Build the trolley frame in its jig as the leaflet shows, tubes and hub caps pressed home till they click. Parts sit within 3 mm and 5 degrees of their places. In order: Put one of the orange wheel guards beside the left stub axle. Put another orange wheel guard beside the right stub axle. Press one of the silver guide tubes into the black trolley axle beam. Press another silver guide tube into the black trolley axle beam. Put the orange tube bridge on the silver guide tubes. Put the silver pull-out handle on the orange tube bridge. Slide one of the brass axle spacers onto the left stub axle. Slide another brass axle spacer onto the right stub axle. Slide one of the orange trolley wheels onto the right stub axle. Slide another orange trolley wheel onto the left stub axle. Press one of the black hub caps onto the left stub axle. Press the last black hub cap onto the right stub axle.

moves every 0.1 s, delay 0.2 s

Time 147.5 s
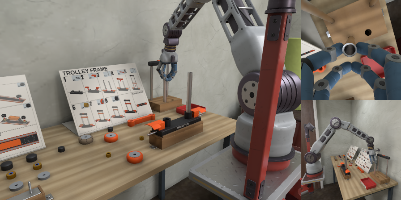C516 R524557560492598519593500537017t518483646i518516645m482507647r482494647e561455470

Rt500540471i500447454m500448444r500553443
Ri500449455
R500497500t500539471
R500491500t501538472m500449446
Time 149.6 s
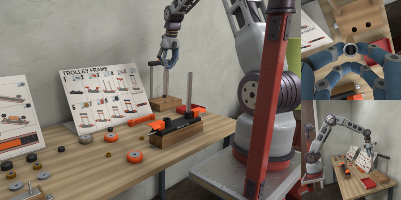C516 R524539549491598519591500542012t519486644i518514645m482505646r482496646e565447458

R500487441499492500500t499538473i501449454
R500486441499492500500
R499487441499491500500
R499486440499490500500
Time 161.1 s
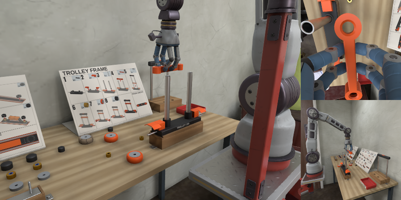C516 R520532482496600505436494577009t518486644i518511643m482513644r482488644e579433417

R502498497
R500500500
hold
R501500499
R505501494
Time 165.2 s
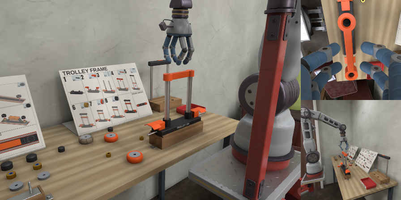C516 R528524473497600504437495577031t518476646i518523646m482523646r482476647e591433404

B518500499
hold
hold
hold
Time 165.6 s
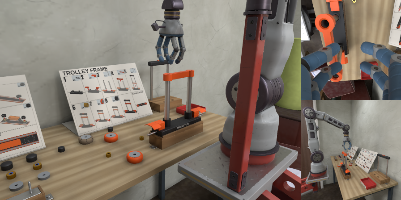C516 R521524480497600504437495577031t518476646i518524646m482523646r482476647e585433412

hold
hold
R499500510501500501500
R497500522502500502500
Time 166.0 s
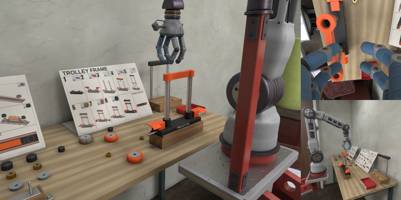C516 R522524480497600504437495577031t518476646i518524646m482523646r482476647e585433411

R495500537507499504500
R493499548511499507500
R492498556511499508500
R490499560509498506500t500498500i500503500m500503500r500497500
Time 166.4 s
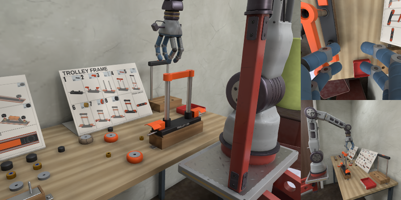C516 R520524491493599511437487576031t518476646i518524646m482523646r482476647e582433414

R490499562504498504500t500494500i500506500m500507500r500494500
R490499563500499501500t500492500i500508500m500509500r500492500
R491500563496499499500
R491501563494499498500
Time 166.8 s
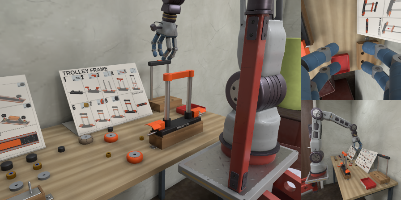C516 R515523516485597519436476573039t518472646i518527646m482527646r482473647e574433426

R492502563493499498500
R491502563493499497500
R492502563492499497500
R493502562492499497500
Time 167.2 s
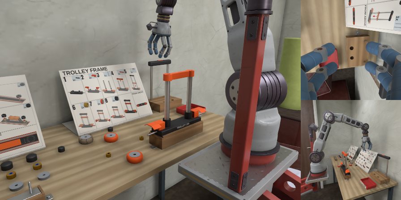C516 R511523543488599509435485574048t518468646i518532646m482532646r482468647e562440451

R494503558493500497500
R494503551495500497500
R496504538496500498500
R497504525
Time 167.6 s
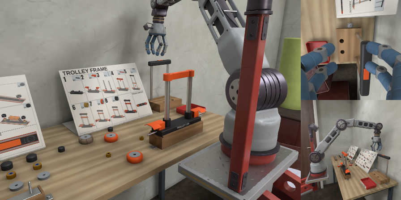C516 R508524568492600497433497575048t518468646i518532646m482532646r482468647e552458480

R498508513499500500500
R499512505
R500511501
hold
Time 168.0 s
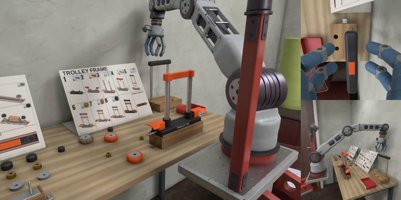C516 R507527577494600494433501574048t518468646i518532646m482532646r482468647e547473494

hold
hold
R500506500501500500500
R500513500t500501500i500499500m500499500r500502500
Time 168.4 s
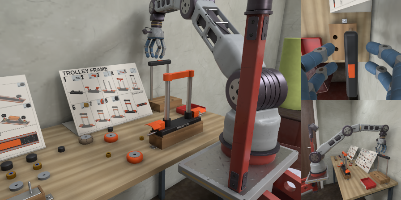C516 R507529577494600494433500574048t518468646i518532646m482532646r482468647e547473494

R500518500t500504500i500496500m500496500r500505500
R500520501
R500519501t500504500i500496500m500496500r500505500
R500516500t500504500i500496500m500496500r500504500
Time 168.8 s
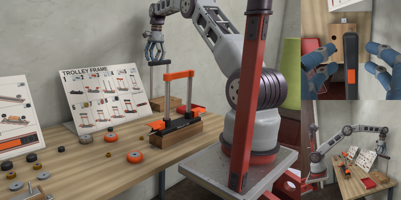C516 R507535577494600495433500574044t518470646i518530646m482531646r482471647e547472493

R500509500t500504500i500496500m500496500
Rt500509498i500487497m500487497r500514496
Rt501500500i500500501m500500501r500501500
R500500500t500501501i500499501m500499501r500500501
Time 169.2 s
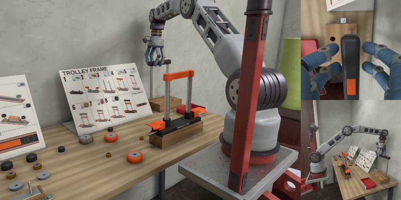C516 R507540577494600495433500574034t518475646i518525646m482526646r482475647e547473494

Rt500502501i500503501m500503501
hold
Rt500505500i500501500
Rt500505500
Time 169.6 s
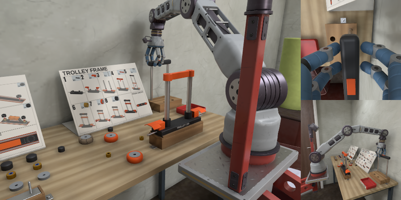C516 R507540577494600495433500574029t518478647i518523646m482524647r482477647e547473494

Rt500505500
Rt500503499i500495499m500495499r500506498
Rt500519491i500469487m500470488r500531486
Rt500534479i500450468m500450469r500549468
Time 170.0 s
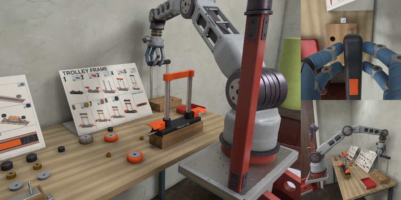C516 R507540577494600495433500574026t518483647i518525647m482525646r482477647e547473494

Rt500542470i500444456m500445457r500552457
R500499500t500541470r500551458
R500493500t500540471r500550459
R500485500
R500475500
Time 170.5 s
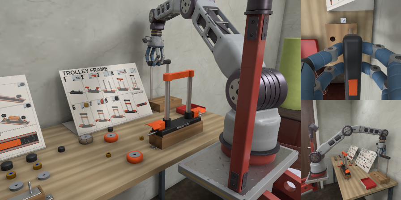C516 R507541577494600495433500574020t518485645i518521645m482521645r482484644e547473494

R500471500
R500471499
R500477499
R500487500
